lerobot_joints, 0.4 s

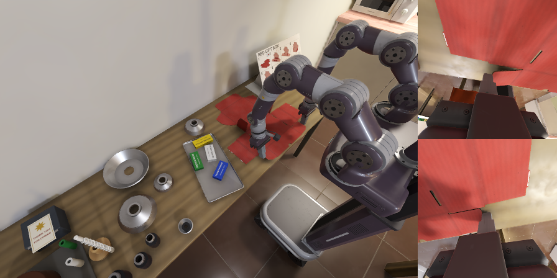R joints 1 46 33 102 -4 7 4, 338 -194 14, -14 -1 -99, -1 -100 1, 0. L joints -1 53 23 94 0 34 1, 344 185 36, -40 1 -91, 0 -100 -1, 0. Torso joints 776. Base. Camera 128 723 844, 46 -40 -79, -66 -75 -1
{"right_j1.pos": 0.5, "right_j2.pos": 45.6, "right_j3.pos": 33.1, "right_j4.pos": 102.1, "right_j5.pos": -4.0, "right_j6.pos": 7.1, "right_j7.pos": 4.1, "right_grip.pos": 0, "left_j1.pos": -0.8, "left_j2.pos": 52.6, "left_j3.pos": 23.0, "left_j4.pos": 93.8, "left_j5.pos": -0.3, "left_j6.pos": 34.3, "left_j7.pos": 1.1, "left_grip.pos": 0, "t1.pos": 775.6, "forward.pos": 0.0, "left.pos": 0.0, "turn_left.pos": 0.0}

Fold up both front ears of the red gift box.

{"right_j1.pos": 0.6, "right_j2.pos": 45.9, "right_j3.pos": 32.8, "right_j4.pos": 102.1, "right_j5.pos": -1.0, "right_j6.pos": 7.0, "right_j7.pos": 1.0, "right_grip.pos": 0, "left_j1.pos": -4.8, "left_j2.pos": 50.2, "left_j3.pos": 20.1, "left_j4.pos": 93.5, "left_j5.pos": 3.5, "left_j6.pos": 44.5, "left_j7.pos": 1.6, "left_grip.pos": 0, "t1.pos": 775.4, "forward.pos": -0.1, "left.pos": -0.1, "turn_left.pos": 0.0}
